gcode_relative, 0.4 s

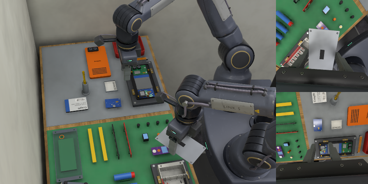R 468 -93 142, 1 0 -100, 16 -99 0, 36. L 311 178 121, 0 0 -100, -68 -73 1, 75. Base. Camera 512 827 1069, -7 -67 -74, -100 5 4

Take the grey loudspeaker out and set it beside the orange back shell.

T1 G91 G1 X-52.2 Y-6.1 Z-69.9
T2 G91 G1 X0.0 Y0.0 Z0.0 A0.0 B0.0 C0.0 S64.6
